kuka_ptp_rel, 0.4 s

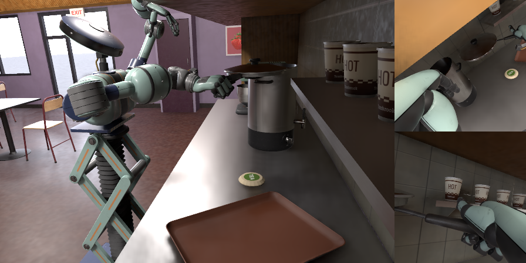R joints 114 54 -100 118 29 -79 115, 644 -252 1235, 72 10 -69, 61 -58 55, 0, tips 55 100 78, 22 36 66, 5 35 55, -12 38 47. L joints 160 32 -85 97 -59 107 -109, 302 100 1458, 0 0 -100, -100 0 0, 96, tips 15 12 123, 21 -106 124, 4 -106 125, -13 -107 122. Torso joints 418. Camera 718 -1185 1431, -20 93 -31, 98 20 -5

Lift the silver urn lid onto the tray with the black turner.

R: PTP_REL {A1 -3.32, A2 6.43, A3 -5.48, A4 9.87, A5 -7.15, A6 -10.28, A7 8.43}
L: PTP_REL {A1 0.05, A2 -0.05, A3 0.02, A4 -0.10, A5 0.02, A6 0.06, A7 -0.03}
